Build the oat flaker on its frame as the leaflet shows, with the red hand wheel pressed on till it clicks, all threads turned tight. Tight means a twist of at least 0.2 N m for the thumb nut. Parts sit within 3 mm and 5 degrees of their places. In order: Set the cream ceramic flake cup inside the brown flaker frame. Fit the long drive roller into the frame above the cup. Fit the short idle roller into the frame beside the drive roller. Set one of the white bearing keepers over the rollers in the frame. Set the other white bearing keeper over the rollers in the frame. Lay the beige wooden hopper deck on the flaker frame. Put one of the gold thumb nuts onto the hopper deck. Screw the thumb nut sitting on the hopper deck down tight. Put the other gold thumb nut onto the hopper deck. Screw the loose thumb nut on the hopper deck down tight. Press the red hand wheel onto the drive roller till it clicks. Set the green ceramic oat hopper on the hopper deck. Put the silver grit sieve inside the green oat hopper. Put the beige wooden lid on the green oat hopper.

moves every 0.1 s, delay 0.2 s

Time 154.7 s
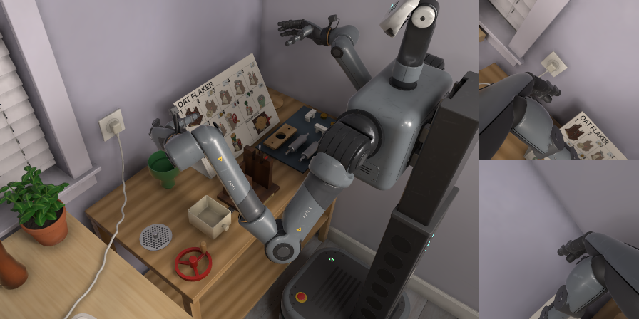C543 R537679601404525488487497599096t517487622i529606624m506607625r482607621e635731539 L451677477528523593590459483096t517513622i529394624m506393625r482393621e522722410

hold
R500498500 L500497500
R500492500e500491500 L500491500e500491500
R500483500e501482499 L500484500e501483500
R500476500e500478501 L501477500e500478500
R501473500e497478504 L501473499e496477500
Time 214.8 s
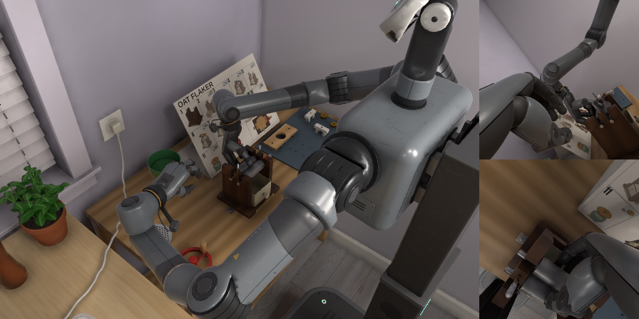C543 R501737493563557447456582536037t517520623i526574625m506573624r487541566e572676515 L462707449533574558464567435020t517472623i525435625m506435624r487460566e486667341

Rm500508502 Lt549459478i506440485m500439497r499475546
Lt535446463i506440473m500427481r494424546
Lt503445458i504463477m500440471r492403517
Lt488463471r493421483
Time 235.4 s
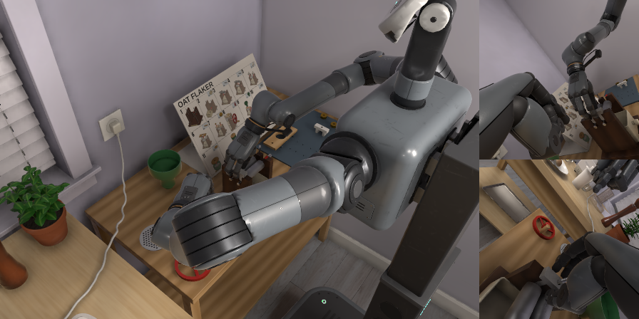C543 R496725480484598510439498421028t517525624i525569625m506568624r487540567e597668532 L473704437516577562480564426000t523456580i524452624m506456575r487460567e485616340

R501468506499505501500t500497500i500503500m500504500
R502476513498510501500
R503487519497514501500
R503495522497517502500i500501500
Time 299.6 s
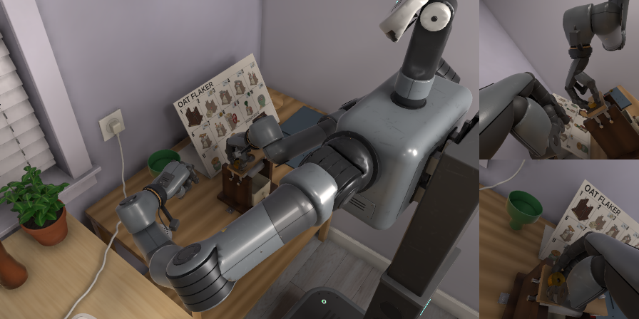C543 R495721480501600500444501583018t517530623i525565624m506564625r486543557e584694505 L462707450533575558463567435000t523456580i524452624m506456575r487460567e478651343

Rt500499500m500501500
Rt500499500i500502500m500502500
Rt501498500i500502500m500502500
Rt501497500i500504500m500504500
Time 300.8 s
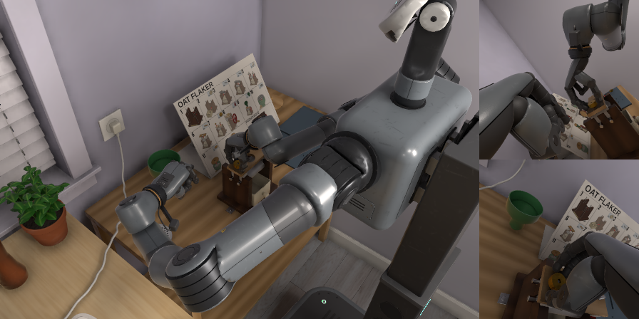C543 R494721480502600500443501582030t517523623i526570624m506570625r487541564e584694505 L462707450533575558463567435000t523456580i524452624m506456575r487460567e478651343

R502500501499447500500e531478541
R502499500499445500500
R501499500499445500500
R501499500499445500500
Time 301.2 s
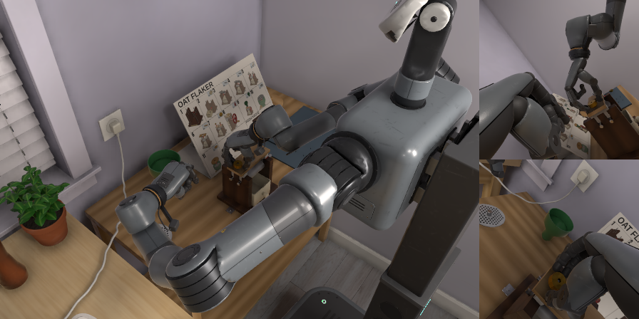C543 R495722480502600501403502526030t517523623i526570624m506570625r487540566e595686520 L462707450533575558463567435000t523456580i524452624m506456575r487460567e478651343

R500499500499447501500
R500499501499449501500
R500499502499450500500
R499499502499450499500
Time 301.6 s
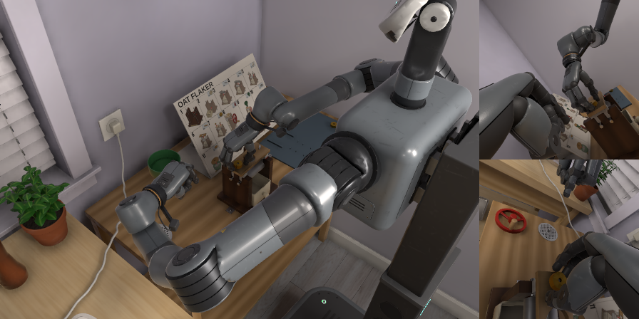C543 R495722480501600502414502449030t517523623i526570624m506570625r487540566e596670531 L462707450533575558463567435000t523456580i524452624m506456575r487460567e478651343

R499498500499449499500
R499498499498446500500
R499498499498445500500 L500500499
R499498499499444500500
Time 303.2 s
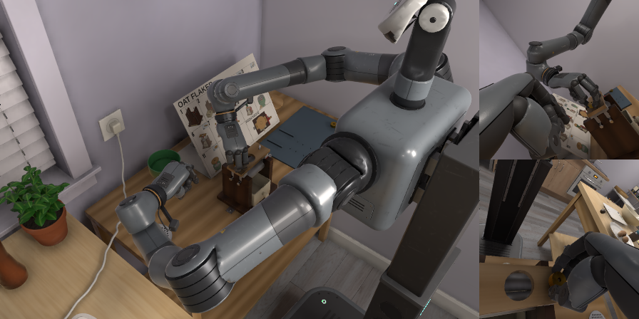C543 R495721481501600501511500401017t515531623i525564624m506564624r487540561e573662526 L462707450533574558463567435000t523456580i524452624m506456575r487460567e478651343

R500501499500554500500t505517494i499492497m500490496r500501497
R500501499499552500500t504512496i500494498m500493497e538516507
R501501499499551501500t503509498i500495499m500494498r500501498e534527498
R500500499500550501500t503514496i499493498m500492497r500501499
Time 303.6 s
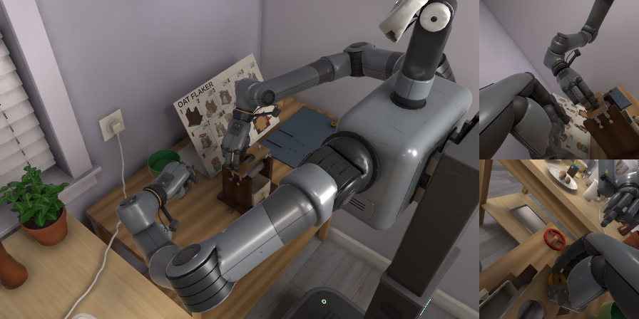C543 R495722480502600501436502423018t517530623i525565624m506564624r487541558e591665532 L462707449533574558463567435000t523456580i524452624m506456575r487460567e478651343

R500500498501550501500t503524491i499488496m500488495r500501499
R500500498501552501500t504529489i499485495m500485494
R499500498501554501500t504530488i499485495r500501500
R498500499501555500500t505531487i499484495m500484493r500501500 L500500500
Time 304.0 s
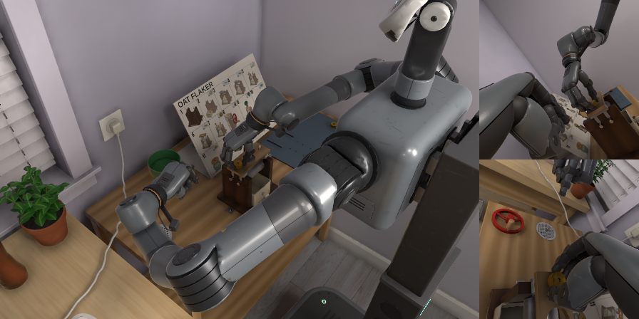C543 R495722480502600500401502488018t516530623i525565624m506564624r487542557e598679526 L462707450533575558463567435000t523456580i524452624m506456575r487460567e478651343

R498500500501555500500t505530487i499485495
R498500500501555500500t505528489i499487496m500486494
R499500500501551500500t505526490i499488496m500488495e468518461
R499499500501531500500t504523492i499490497m500490496
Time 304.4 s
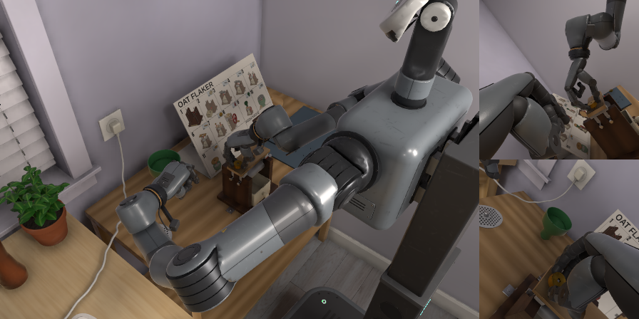C543 R495722480501600499424502565017t516530623i525564624m506563624r486543557e589692510 L462707449533575558463567435000t523456580i524452624m506456575r487460567e478651343

Rt504520494i499491498m500491497
Rt504517495i499493498m500492497
Rt504516495m500492497
Rt502511497i500495499m500495498
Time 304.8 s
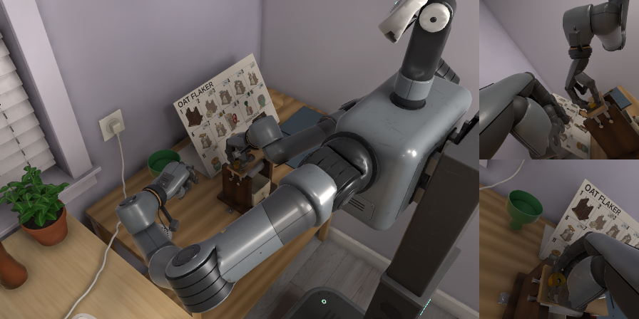C543 R495721480501600499444501583018t516529623i525565624m506564624r486543557e584694505 L462707450533575558463567435000t523456580i524452624m506456575r487460567e478651343

Rt500503500i500499500m500499500
Rt499500500i500501500m500501500
Rt500499500i500501500m500501500
Rt500499500i500502500m500502500
Rt500498500i500502500m500502500
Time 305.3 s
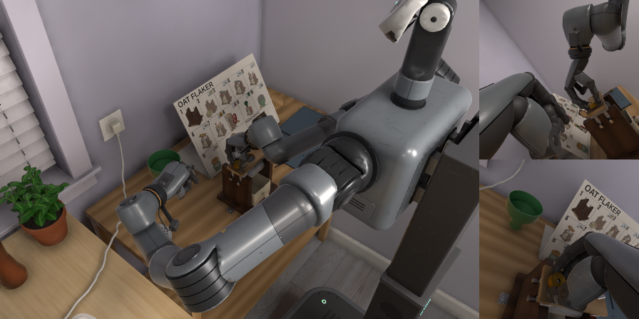C543 R494721480501600500444501583023t516527624i525566625m506566625r486543557e584694505 L462707450533575558463567435000t523456580i524452624m506456575r487460567e478651343

Rt500495500i500505500m500505500r500499502
Rt501496500i500503500r500499505
Rr500499505
Rt501500500r500499505
Rr500499505 L500500501
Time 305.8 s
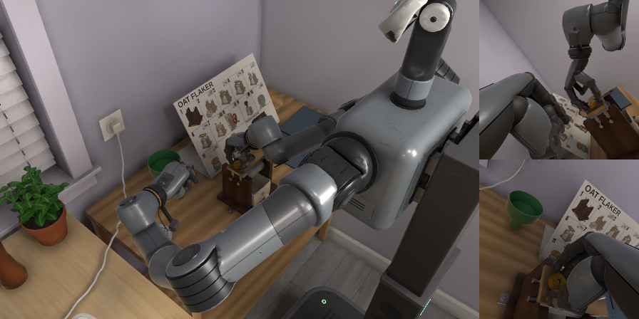C543 R494721480501600500444501583031t516523624i526570625m506571625r487542561e584694505 L462707449533575558463567435000t523456580i524452624m506456575r487460567e478651343

Rr500499504
R501500500500495500500
R501501501500475500500
R501501501500456500500
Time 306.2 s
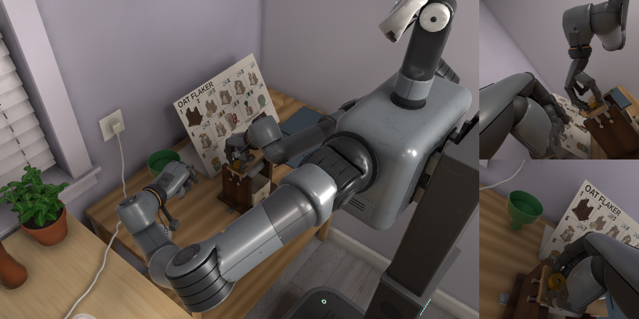C543 R494721480502600500442501581031t517523624i526570625m506571625r487541566e584694505 L462707450533575558463567435000t523456580i524452624m506456575r487460567e478651343

R502500501500447500500e530477540
R502499500499445500500
R501499500499444500500
R500499500499445500500
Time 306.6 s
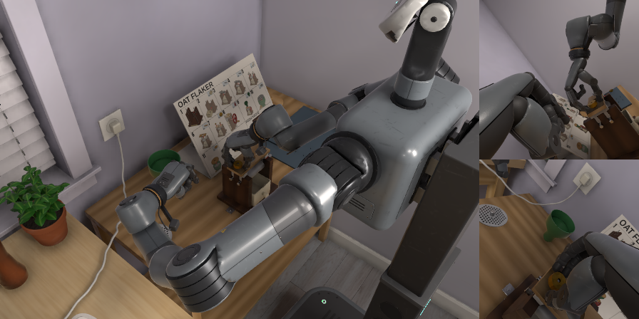C543 R495722480502600501402502522031t517523624i526570625m506571625r487541566e596685520 L462707450533575558463567435000t523456580i524452624m506456575r487460567e478651343

R500499500499447500500 L499500498
R500499501498449500500 L500500499
R500499502498450500500
R500498502499450500500
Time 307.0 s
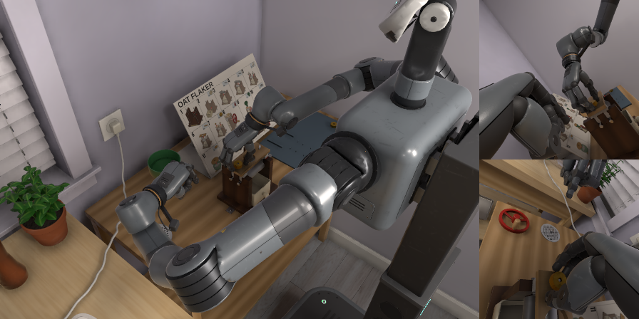C543 R495722480502600501416502445031t517523624i526570625m506571625r487541566e595669531 L462707449533575558463567435000t523456580i524452624m506456575r487460567e478651343

R499498500499449500500
R499498499499447500500
R499498499499445500500
R499498499499444499500t500502500i500499500m500498500
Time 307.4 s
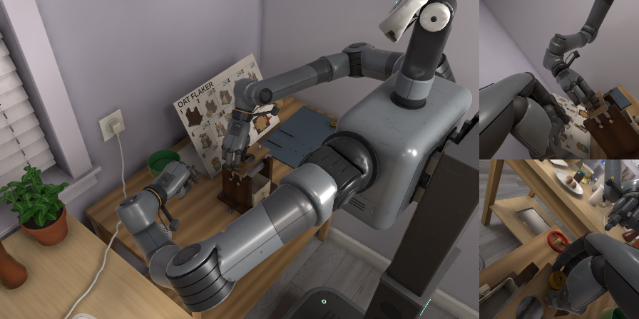C543 R495722481500600501477501403031t517523624i526570625m506571625r487541566e581662530 L462707450533575558463567435000t523456580i524452624m506456575r487460567e478651343

R499499499499444499500t500505500i500495500m500495500
R499499499500445499500t500505500m500494500
R499499499500461499500t500505500i500495500m500495500
R500499500500483499500t501507498i500497499m500497498
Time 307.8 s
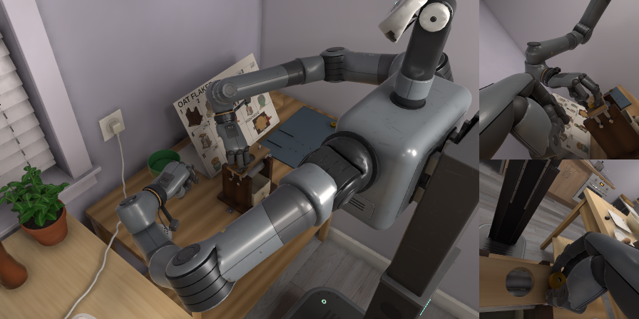C543 R495721481500600499556499417024t517527624i525567625m506567625r487541566e562659518 L462707450533575558463567435000t523456580i524452624m506456575r487460567e478651343

Rt502521493i499490497m500491496r500500498 L501499501
Rt504534485i499483493m500485492r500500497
R501500501501517500500t504534484i499482493m500484492
R502499500501539500500t505535484i498480493m500482492r500500497e529505525
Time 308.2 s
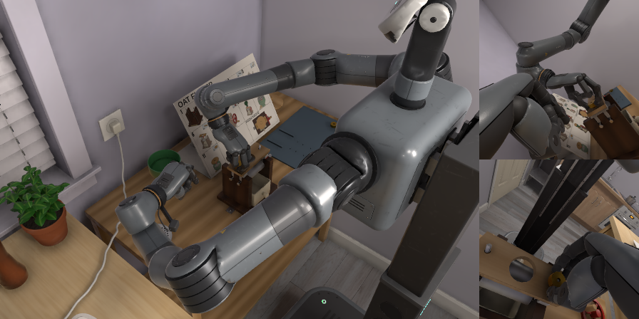C543 R494721481501600499568499427018t516530623i525566624m506565624r487541564e559659515 L462707450533575558463567435000t523456580i524452624m506456575r487460567e478651343

R503499500500552501500t506535484r500500497
R503499500500555501500t506534484
R502500500499556500500t506531487i499483495m500485494r500500497e547504527
R501500499499556500500t506526490i499486496m500487495
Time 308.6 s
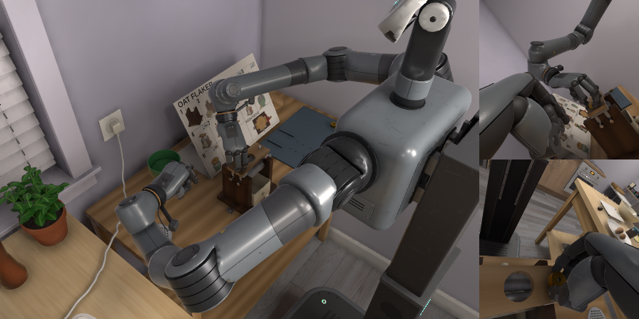C543 R495721481500600501507501400017t515531623i525565624m506564624r487541561e574662526 L462707450533575558463567435000t523456580i524452624m506456575r487460567e478651343

R501500499500554500500t506521492i499488496m500490496r500501497e542506515
R501500498500551500500t505517494i499489497m500492497e538520505
R501500498499550501500t503514496i499491498m500493498r500501498
R501500498499551501500m500494498r500501499e525532490 L500500500
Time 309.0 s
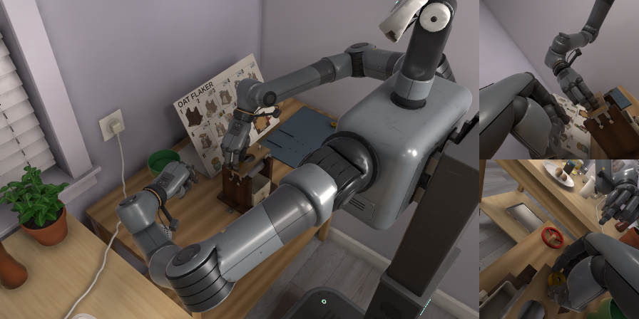C543 R495722481502600501434502425018t517530623i525566624m506564624r487542558e591665532 L462707450533575558463567435000t523456580i524452624m506456575r487460567e478651343

R500500498500551501500t503518494i499489497m500492497r500501499
R499500498501553501500
R499500498501555501500t503519494
R499500499500556501500t504521493i499488496m500491496
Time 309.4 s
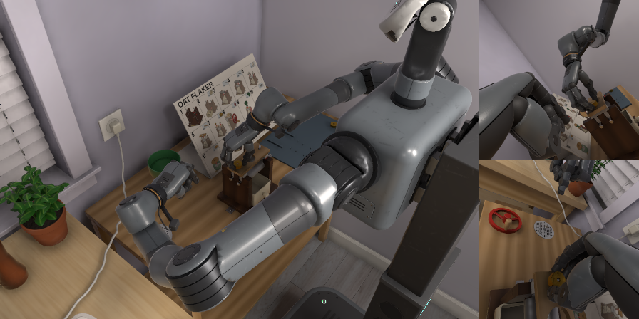C543 R495722480502600500400502492019t517530623i525565625m506564624r486543556e598680526 L462707450533575558463567435000t523456580i524452624m506456575r487460567e478651343

R498500499500556501500t504522492m500490496e474528463
R498500499501556500500t504523492i499488496
R498499500501547500500t504525491i499487496m500490496
R499499500501526500500t504526491m500489496
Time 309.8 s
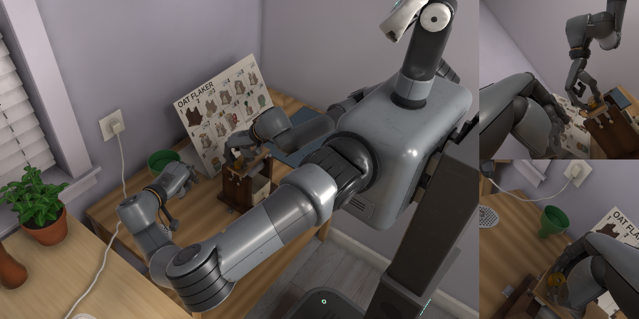C543 R495722480502600500427502568018t517530623i525565624m506564624r486543556e588693510 L462707450533575558463567435000t523456580i524452624m506456575r487460567e478651343

Rt504525491
Rt505524491i499489496m500490496
Rt504521493i499490497m500491497
Rt502513496i499494498m500495498
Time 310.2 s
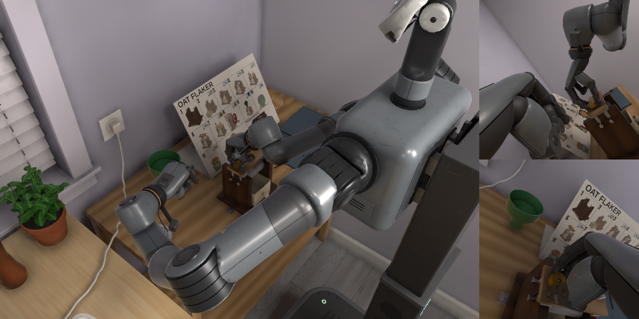C543 R495722480502600500444501583018t516530623i525564624m506564624r486543556e584695504 L462707450533575558463567435000t523456580i524452624m506456575r487460567e478651343

Rt500502500i500499500m500499500
R500500500500501500500t500499500i500501500m500501500
Rt500499500i500501500m500501500
R500500500t500499500i500502500m500502500
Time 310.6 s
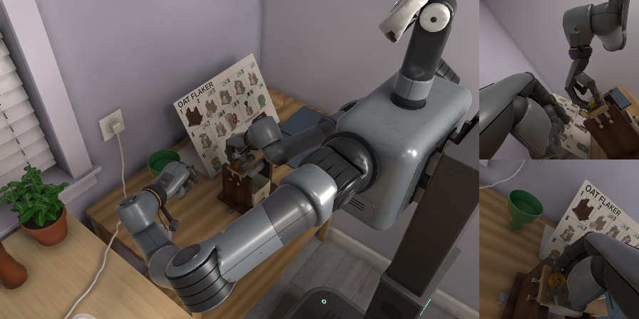C543 R495721480502600500444501583021t516528624i525565624m506565625r486543556e584695504 L462707450533575558463567435000t523456580i524452624m506456575r487460567e478651343

Rt500498500i500502500m500503500
Rt500496500i500504500m500504500
Ri500502500
Rr500499504
Rt501499500i500501500m500501500r500499505
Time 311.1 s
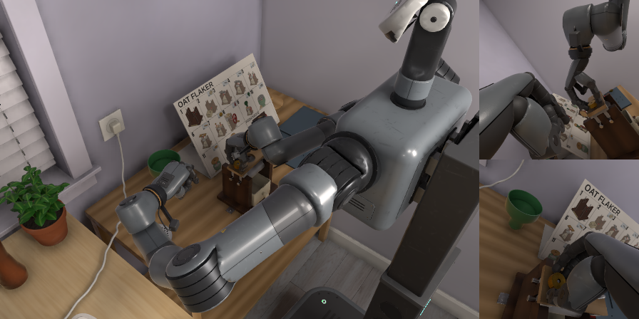C543 R494721480502600500444501583028t516524624i526569624m506569625r486543556e584695504 L462707450533575558463567435000t523456580i524452624m506456575r487460567e478651343

Rr500499505
Rr500499505
R500500500500491500500r500499505
R500500500499470500500r500499504e519489527
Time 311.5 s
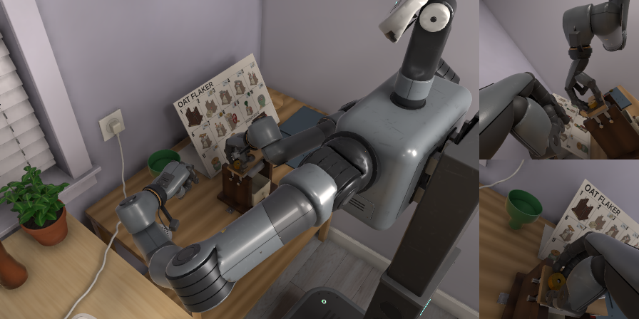C543 R494721480502600500444501583031t517523623i526570624m506570625r487541562e584695504 L462707450533575558463567435000t523456580i524452624m506456575r487460567e478651343

R501500501499453500500
R503499502499446500500
R503499501499445501500e526471538
R501499500499445501500
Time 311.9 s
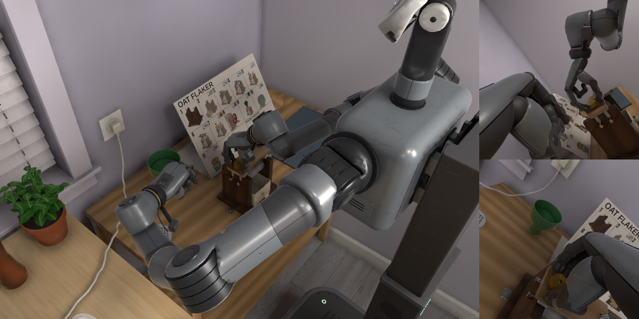C543 R495722480502600500412502547031t517523623i526570624m506570625r487540566e594688517 L462707449533575558463567435000t523456580i524452624m506456575r487460567e478651343

R500499500499446500500
R500499501499448500500
R500499502499449500500
R500499502499450500500
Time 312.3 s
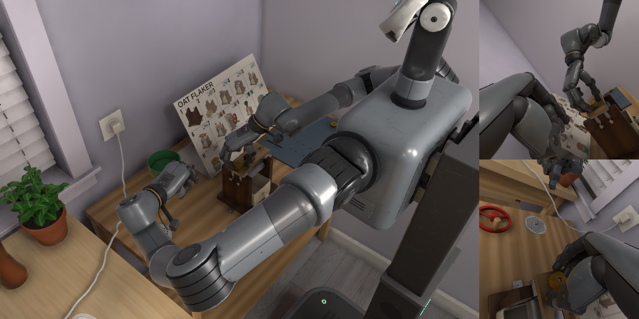C543 R495722480502600501405502468031t517523623i526570624m506570625r487540566e597672530 L462707450533575558463567435000t523456580i524452624m506456575r487460567e478651343

R499499502499450500500
R499498500499448500500
R499498499499445500500
R499498499499445499500
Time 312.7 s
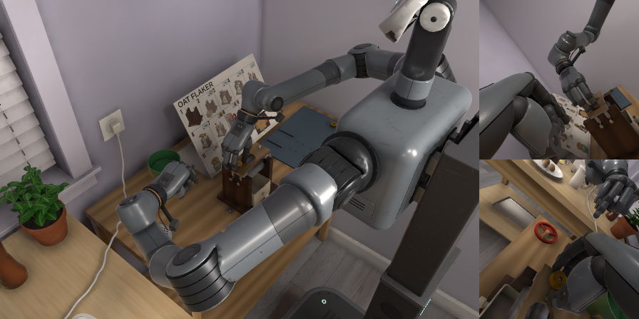C543 R495722481501600501453501412031t517523623i526570624m506570624r487540566e585662531 L462707450533575558463567435000t523456580i524452624m506456575r487460567e478651343

R499499500499445499500t500502500i500498500m500498500
R499499500499444499500t500505500i500496500m500495500
R499499499500447499500i500496500
R499499499500466500500t500504500i500496500m500495500
